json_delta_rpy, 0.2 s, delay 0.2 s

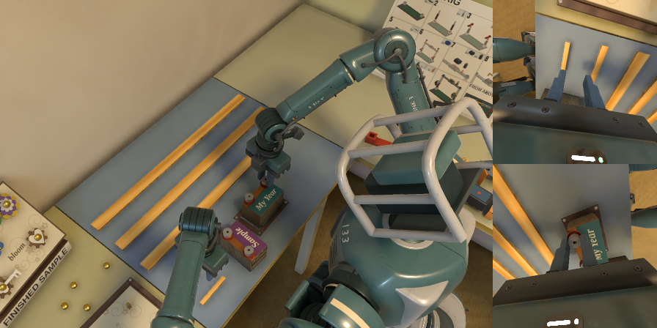R 391 -54 91, 1 0 -100, -99 13 -1, 20. L 352 240 85, 0 0 -100, 100 0 0, 32. Base. Camera 22 549 1055, 36 -50 -79, -79 -61 3

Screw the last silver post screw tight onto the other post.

{"right": {"position": {"x": -0.1, "y": 0.5, "z": 0.0}, "rotation": {"roll": -0.5, "pitch": 0.1, "yaw": 17.5}, "grip": 0.32}}
